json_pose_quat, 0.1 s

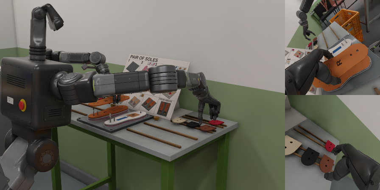R 617 -426 54, 0 0 -100, 100 -8 0, 75, tips 15 2 124, 23 92 125, 6 92 125, -10 40 66, -21 39 59. L 451 51 92, -1 0 -100, 0 100 0, 76, tips 15 -1 125, 23 -90 126, 7 -94 125, -11 -43 56, -22 -42 51. Base. Camera -690 -1274 582, 70 67 -26, 69 -72 -1
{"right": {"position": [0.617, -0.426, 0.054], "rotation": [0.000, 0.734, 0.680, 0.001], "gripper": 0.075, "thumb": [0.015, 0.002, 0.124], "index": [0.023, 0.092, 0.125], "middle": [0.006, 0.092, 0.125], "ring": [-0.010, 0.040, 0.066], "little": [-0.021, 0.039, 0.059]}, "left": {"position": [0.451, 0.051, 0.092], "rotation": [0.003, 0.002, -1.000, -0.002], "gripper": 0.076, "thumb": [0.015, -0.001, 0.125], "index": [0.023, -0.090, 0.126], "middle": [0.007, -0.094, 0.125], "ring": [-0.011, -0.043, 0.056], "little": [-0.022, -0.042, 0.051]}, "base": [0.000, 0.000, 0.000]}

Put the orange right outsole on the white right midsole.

{"left": {"position": [0.454, -0.006, 0.092], "rotation": [0.002, 0.003, -1.000, 0.000], "gripper": 0.061, "thumb": [0.015, -0.020, 0.125], "index": [0.023, -0.084, 0.126], "middle": [0.006, -0.082, 0.124]}}
